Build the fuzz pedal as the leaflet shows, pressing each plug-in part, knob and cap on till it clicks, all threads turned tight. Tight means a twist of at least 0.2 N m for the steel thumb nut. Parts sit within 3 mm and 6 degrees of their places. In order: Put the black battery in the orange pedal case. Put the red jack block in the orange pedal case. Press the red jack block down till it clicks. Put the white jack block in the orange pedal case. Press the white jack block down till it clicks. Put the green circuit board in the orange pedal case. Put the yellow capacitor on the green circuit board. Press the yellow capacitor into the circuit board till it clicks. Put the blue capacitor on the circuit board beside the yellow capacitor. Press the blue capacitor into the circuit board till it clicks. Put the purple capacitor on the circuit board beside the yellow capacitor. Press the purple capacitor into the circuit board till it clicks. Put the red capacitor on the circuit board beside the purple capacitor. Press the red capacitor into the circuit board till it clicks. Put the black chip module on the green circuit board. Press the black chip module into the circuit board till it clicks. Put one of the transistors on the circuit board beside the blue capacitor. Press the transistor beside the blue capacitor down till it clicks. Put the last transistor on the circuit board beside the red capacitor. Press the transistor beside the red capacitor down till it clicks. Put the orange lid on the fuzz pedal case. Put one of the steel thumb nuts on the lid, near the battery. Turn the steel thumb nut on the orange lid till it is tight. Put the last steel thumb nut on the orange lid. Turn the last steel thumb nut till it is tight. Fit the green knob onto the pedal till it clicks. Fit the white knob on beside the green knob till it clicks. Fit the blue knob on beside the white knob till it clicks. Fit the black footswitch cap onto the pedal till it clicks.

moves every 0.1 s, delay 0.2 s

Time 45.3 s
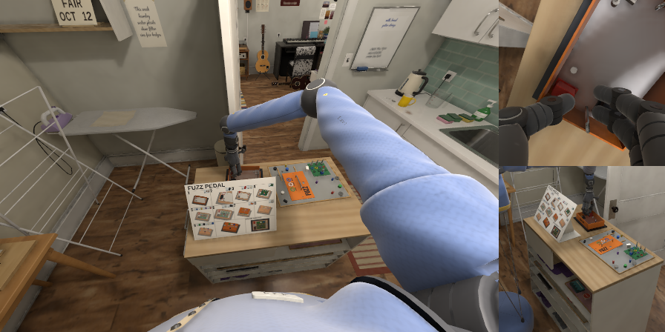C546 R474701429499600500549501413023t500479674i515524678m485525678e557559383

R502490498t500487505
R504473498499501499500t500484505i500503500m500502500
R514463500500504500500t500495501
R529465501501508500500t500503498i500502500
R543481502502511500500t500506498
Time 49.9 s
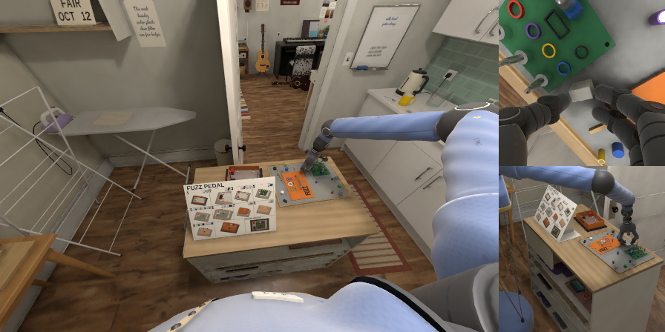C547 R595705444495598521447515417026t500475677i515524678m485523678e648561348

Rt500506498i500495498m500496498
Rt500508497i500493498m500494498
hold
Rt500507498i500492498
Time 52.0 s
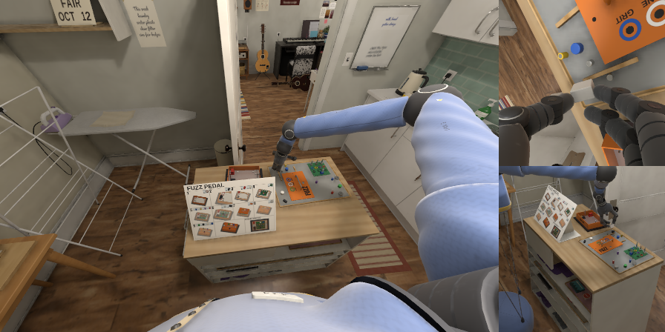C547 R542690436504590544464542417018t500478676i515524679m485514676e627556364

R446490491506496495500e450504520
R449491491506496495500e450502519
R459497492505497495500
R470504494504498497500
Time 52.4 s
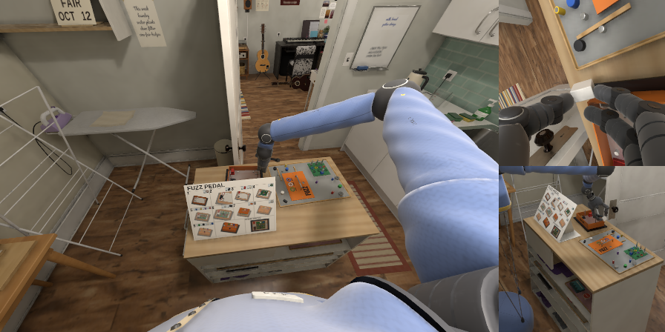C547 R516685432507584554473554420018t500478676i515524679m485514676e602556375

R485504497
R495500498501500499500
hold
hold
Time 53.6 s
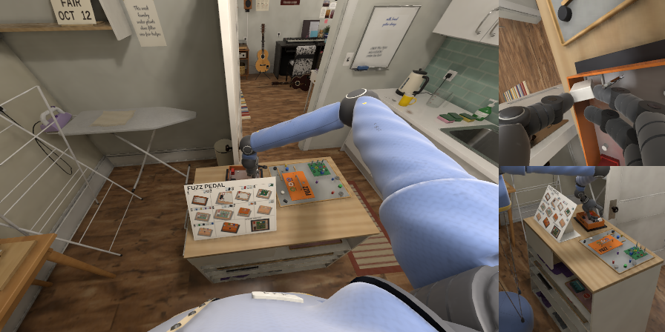C547 R507698432512581558474559424019t500477677i515523678m485515676e588566378

R498503498t500506498m500499500
R498501497500500501500t500507498
R500499497500500505500t500507498i500490497m500498500
R503499498500500508500m500498499
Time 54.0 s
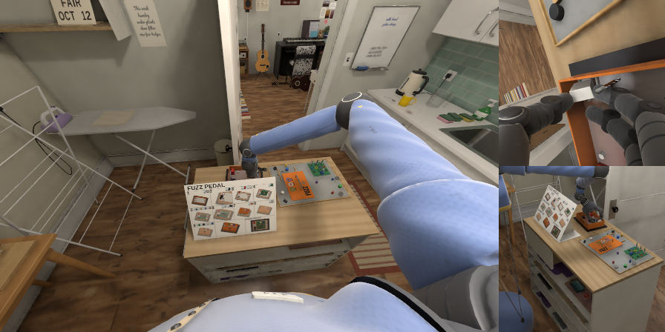C547 R507702432512580558473559424020t500477677i515523678m485516677e588568378

R503499499500500507500
Rt500506498i500491497m500500499
Rm500501500
hold
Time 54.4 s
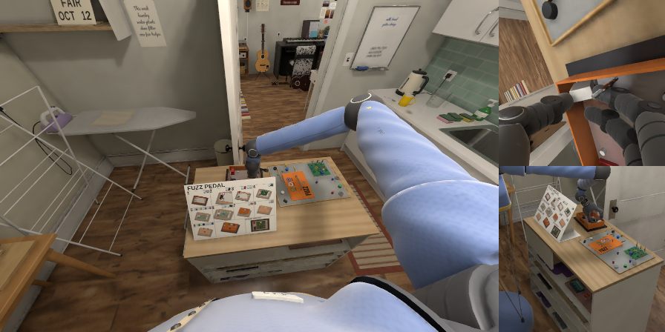C547 R508702432506581558468556424018t500477677i515523678m485514676e595568376

Rt500505498i500493498
Rt500502499i500498499
Rt500499500i500501500
Rt500498500i500502500m500502500
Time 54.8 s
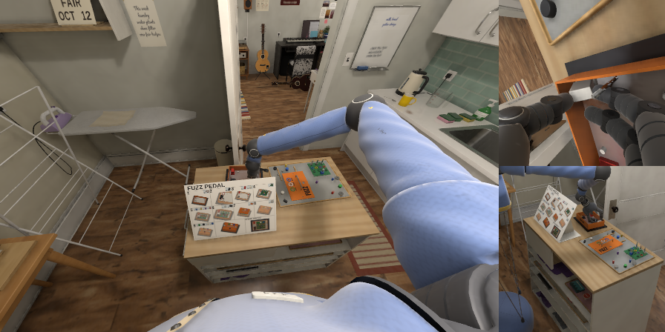C547 R508702432505581558468556424019t500477677i515523678m485515676e596568376

Rt500497500i500503500m500503500
R499498499m500503500
Ri500501500
Rt500498500
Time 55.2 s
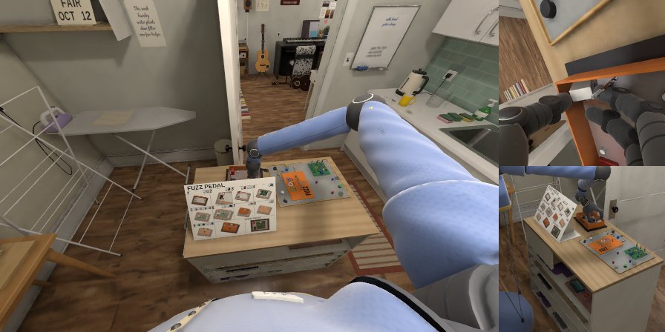C547 R508702432505581558468556424024t500475677i515525678m485517676e596568376

Rt500499500i500499500m500504501
Rt500501500m500506502
R499497498t500501500
R499496498m500504501
R499494499
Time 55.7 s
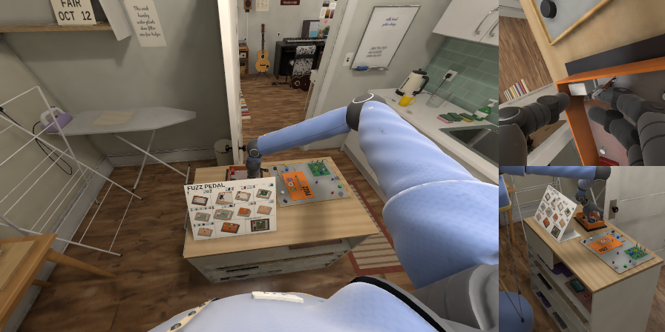C547 R508702432505581558468556424027t500473677i515526678m485521677e596568376

R499482499
R499470499e505482501
R499468499495501501500
R499473499489503502500
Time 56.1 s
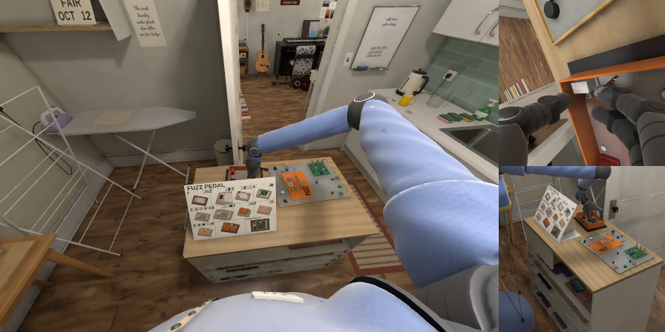C547 R508697432505581558468556424028t500474677i515525678m485524678e597564376

R501484499481505504500
R501493500475507505500
R500499500472507505500
R499501500473507505500
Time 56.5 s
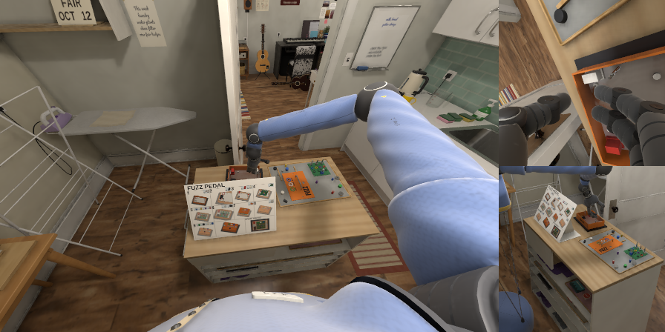C547 R508688431504591540462539416028t500474677i515525678m485525678e600559376

R500508499477506504500e484509504
R500514498483505502500
R499518498490503501500
R499520498
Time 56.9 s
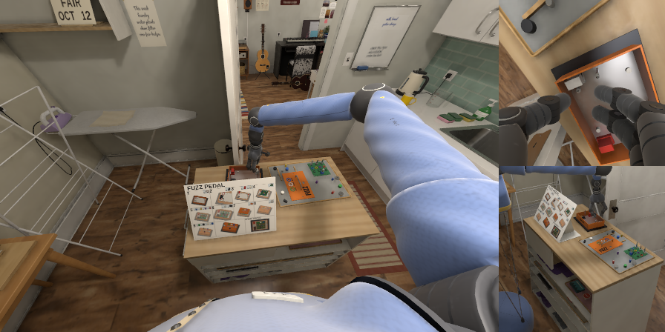C547 R508690430500600508453507412028t500474677i515525678m485525678e596561376

R500514499
R500507499
R499503497
R499501494
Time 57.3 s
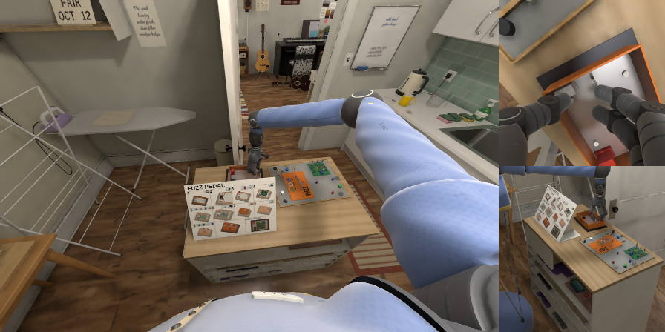C547 R508698430499600499451499413028t500474677i515525678m485525678e592566377

R499500493
R499500493
R499501495
R500501498
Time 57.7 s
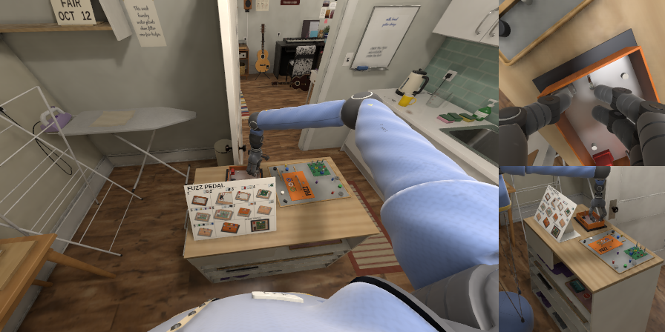C547 R508700428499600500451499413028t500474677i515525678m485525678e592567377

R500501499
hold
hold
R499500500t500499501
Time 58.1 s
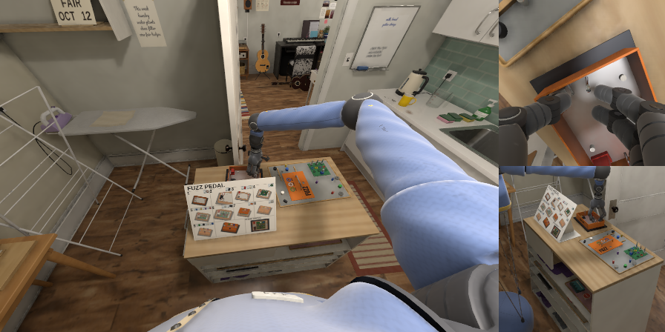C547 R508700428499600500451500413027t500475676i515525678m485525678e593567377

R499501501t500498501
R500505502
R500510502
Rt500495502
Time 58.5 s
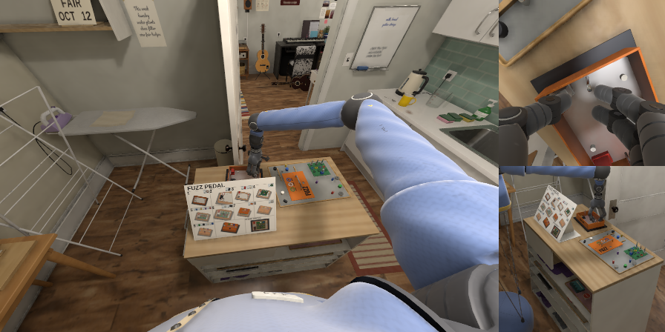C547 R508700428500600500451500413026t500476676i515525678m485525678e592568377

R499508499t500493503
Rt500491503
Rt500490504
R498505499t500489504
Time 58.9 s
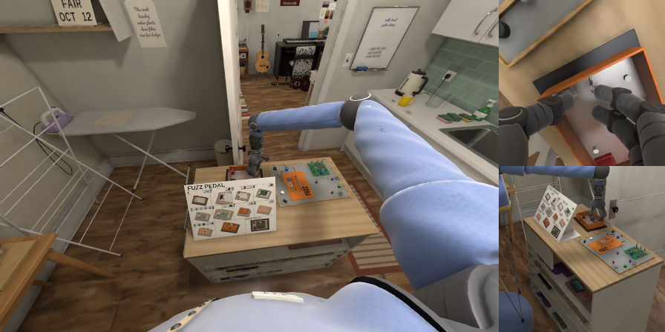C546 R508701430500600501450501413023t500479674i515525678m485525678e592568378

R498491498t500488505
R498475497t500483504i500504500m500504500
R504463499499499501500t500484500i500512500m500513500
R511461499t500484498i500520500m500521500e513477499
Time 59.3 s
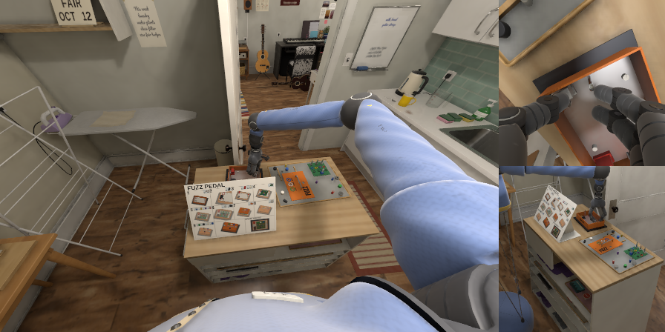C547 R508699429500600500451500413033t500469678i515525678m485525678e592567377

R521472500499497500500t500482498i500525500m500525500
R529484502499495500500t500479499i500527500m500527500
R534493504499495500500t500481500i500522500m500522500
R538498505500494500500t500488500
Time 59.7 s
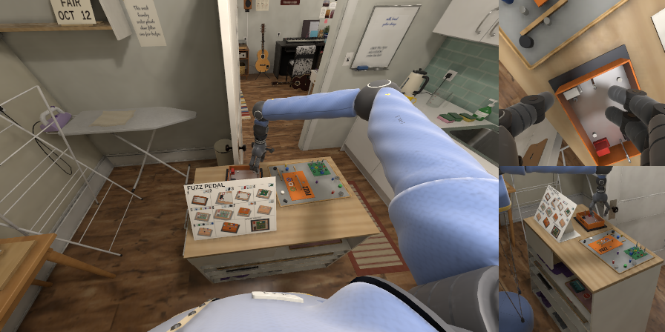C547 R515685429499600500454499411076t500449677i515548679m485548678e599558376

R539500505500494499500i500506499
R539501505500494499500e520498492
R539501504499494500500e519495492
R539500504499494500500e520497490
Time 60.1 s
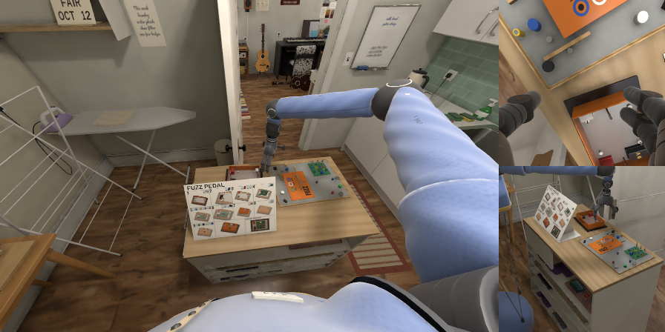C547 R531685432500600499462499408109t500434677i515565678m485565678e610556372

R540500505500494500500e520500491
R539502504500494499500e517500491
R539501505500495499500
R539501505500495500500
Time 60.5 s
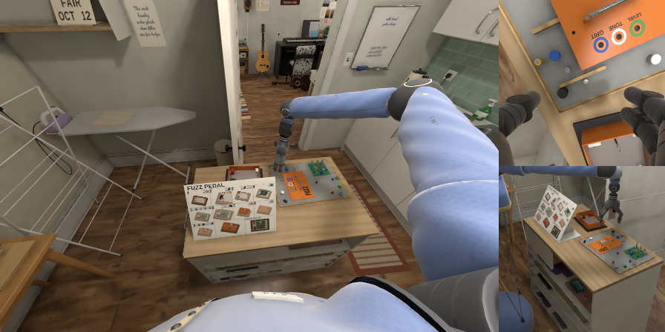C547 R551686435500600498472498404109t500433677i515565678m485565678e622554366

R539501504500494500500
R540500504500494499500
R539500505500494499500
R539500505500494500500
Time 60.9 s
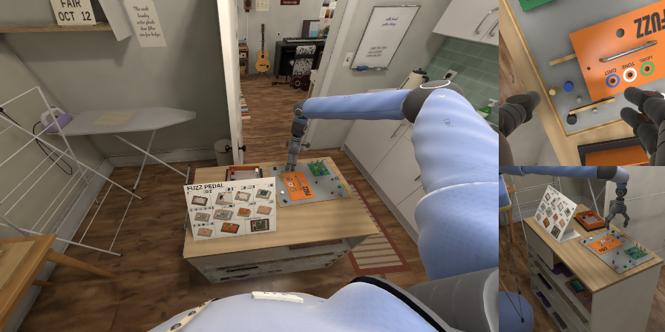C547 R568688438500600498480498402109t500433677i515565678m485565678e629553362

R539500504500495500500e511498494
R540500504500495500500
R539500505500494499500
R539501504500494499500
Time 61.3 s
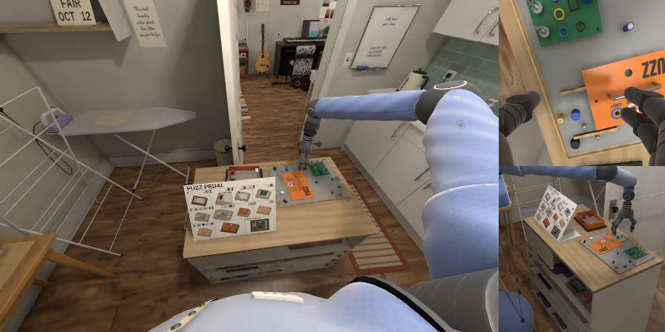C547 R584688440500600497487497401109t500433677i515565678m485565678e634552359

R539501504500494500500
R539501504500494500500
R536502504500495499500
R534503504500496499500
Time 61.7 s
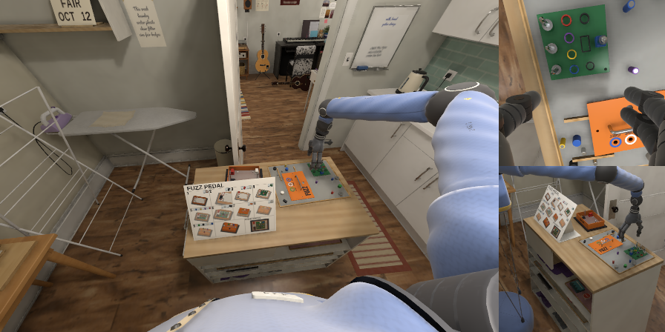C547 R603690443500600497498497400109t500433677i515565678m485565678e640552355

R526505502500496500500e499505502
R519507501501497500500e498504502
R509504501e497506502
R502500499
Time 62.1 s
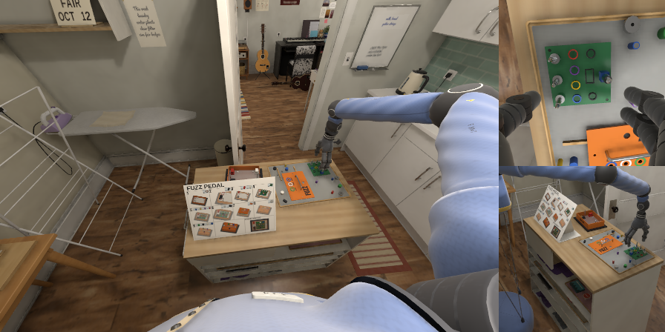C547 R615692445500600497504497400109t500433677i515565678m485565678e641552354

R499499498500500499500
hold
R499500498
R499508498
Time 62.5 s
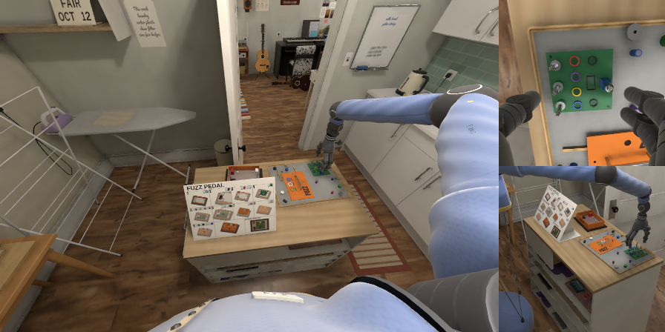C547 R616693445501600497504497400109t500433677i515565678m485565678e641553354

R499517499500501500500
R500519499
R500515499500501500500
R499508499
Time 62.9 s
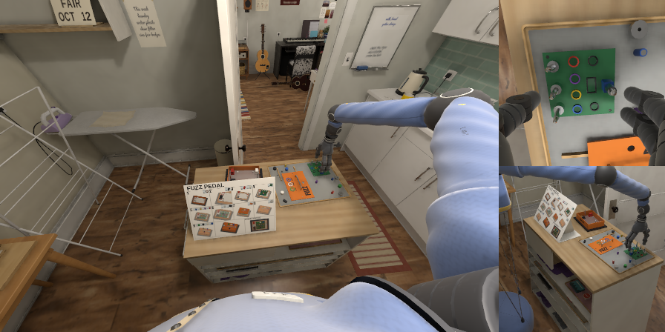C547 R616700445501600496503496400109t500433677i515565678m485565678e639557355

R499501499500500500500
hold
Rt500505500i500496500m500496500
Rt500506500i500489500m500489500
Rt500508500
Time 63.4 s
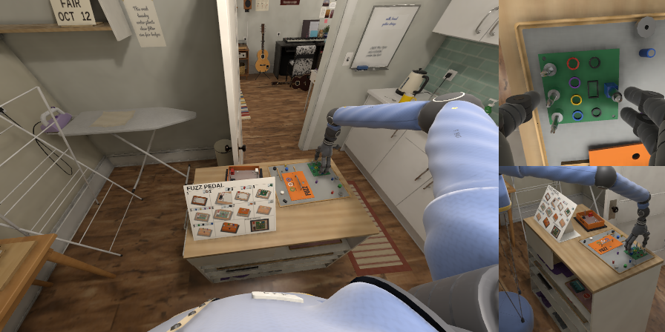C547 R616702445501600496503496400109t500433677i515565678m485565678e638558356

Rt500507500i500495500m500495500
Rt500498500
Rt500507500i500491500m500493500
Rt500518499i500483499m500485499
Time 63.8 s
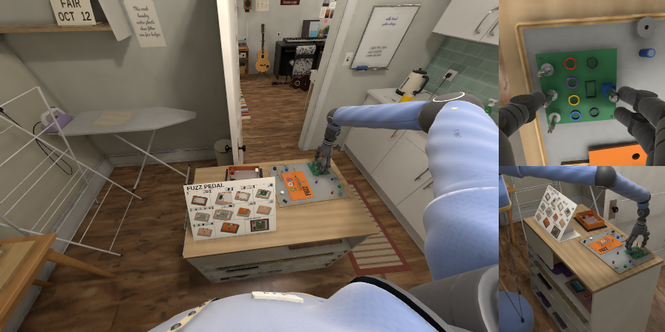C547 R616702445501600496503496400093t500441677i515557678m485556678e638558356

Rt500525497i500479498m500481498
Rt500519499i500482499m500489499
Rt500518498i500478498m500492499
Rt500511499i500481499m500501500
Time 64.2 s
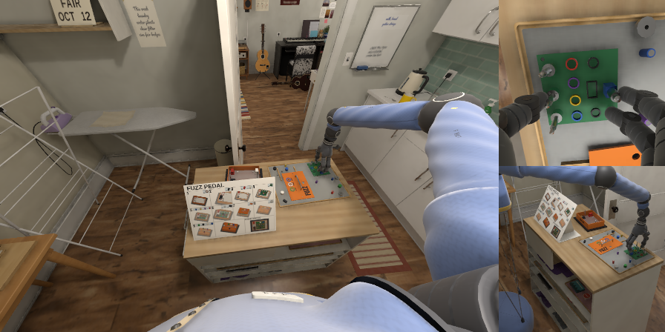C547 R616702445501600496503496400080t500445677i515558678m485539677e638559356

Rt500506500i500484500m500504501
Rt500504500i500486500m500507501
R498495499t500502500i500488500m500507501
R496482498t500502500i500490500m500506500
R491469497
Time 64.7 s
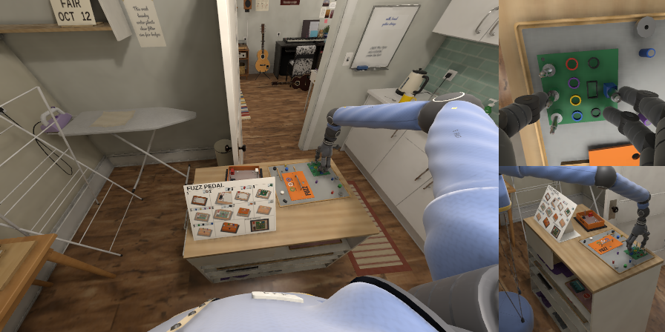C547 R616702445501600496503496400083t500443677i515557678m485542678e638558356

R475469495500501500500t500503500i500492500m500503500
R459480492
R450489492500502500500t500503500i500493500m500502500e486497511
R448492491
